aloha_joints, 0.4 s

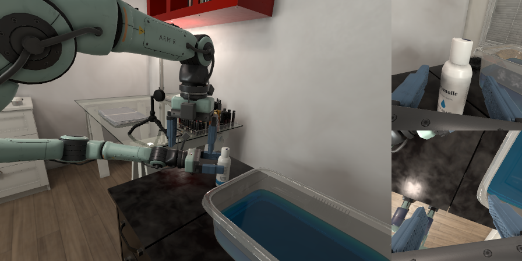R joints -24 30 -14 62 -14 84 158, 448 -143 993, -1 0 -100, 56 -83 -1, 94. L joints 21 91 79 63 35 4 36, 636 -84 854, 71 -71 -1, -71 -71 -3, 84. Torso joints 262. Camera 152 -503 1196, 61 72 -33, 77 -64 5
[0.373, 1.595, 1.378, 1.098, 0.616, 0.073, 0.624, 0.89, -0.427, 0.530, -0.252, 1.083, -0.245, 1.462, 2.754, 1.00, 0.262]

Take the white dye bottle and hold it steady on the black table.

[0.220, 1.624, 1.352, 0.854, 0.632, 0.144, 0.659, 0.79, -0.426, 0.530, -0.252, 1.082, -0.245, 1.462, 2.754, 1.00, 0.262]
